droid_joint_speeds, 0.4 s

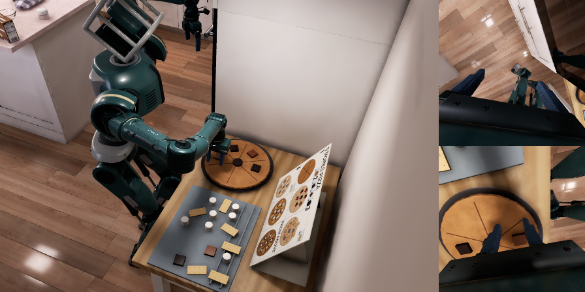R joints 97 38 -110 116 -91 73 3, 386 -131 64, -1 0 -100, -96 28 1, 45. L joints 47 131 -36 127 121 -87 40, 221 444 264, 1 0 -100, 52 -85 0, 110. Torso joints 408. Base. Camera 459 -1181 1176, -4 71 -70, 100 8 3

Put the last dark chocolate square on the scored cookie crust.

[0.13, 1.04, -0.18, 0.32, -0.14, 0.06, -0.80, 0.59, 0.00, 0.00, 0.00, 0.00, 0.00, 0.00, 0.00, 0.00, 0.001, 0.000, 0.000, 0.000]
